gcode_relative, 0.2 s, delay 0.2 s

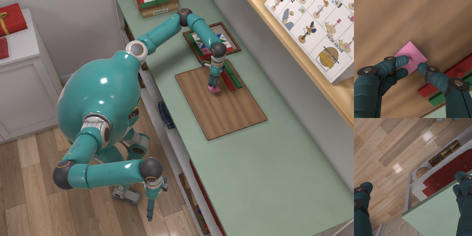R 407 -452 247, 0 0 -100, 0 100 0, 126, tips 0 -75 146, 12 74 147, -12 74 147. L 481 300 55, 0 0 -100, 15 99 0, 14, tips 0 16 145, 12 -15 146, -12 -15 146. Base. Camera 620 -884 1443, -16 54 -82, 96 26 -1

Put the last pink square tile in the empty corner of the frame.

T2 G91 G1 X-0.1 Y-0.1 Z-1.0 A0.0 B0.0 C0.0 S14.2
